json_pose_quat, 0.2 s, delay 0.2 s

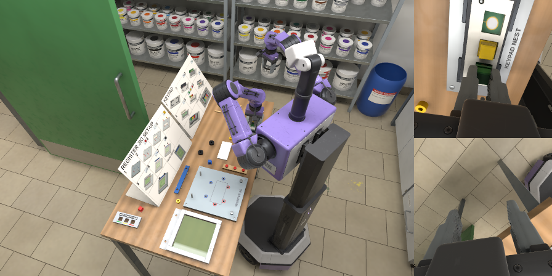R 551 -445 132, 0 0 -100, -99 10 0, 62. L 345 -93 50, 0 0 -100, -87 -50 0, 17. Base. Camera -355 818 1321, 49 -39 -78, -67 -75 -4
{"right": {"position": [0.551, -0.445, 0.132], "rotation": [0.002, -0.670, 0.743, 0.000], "gripper": 0.062}, "left": {"position": [0.345, -0.093, 0.050], "rotation": [0.000, -0.865, 0.502, 0.000], "gripper": 0.017}, "base": [0.000, 0.000, 0.000]}

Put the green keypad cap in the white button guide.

{"left": {"position": [0.345, -0.093, 0.040], "gripper": 0.009}}
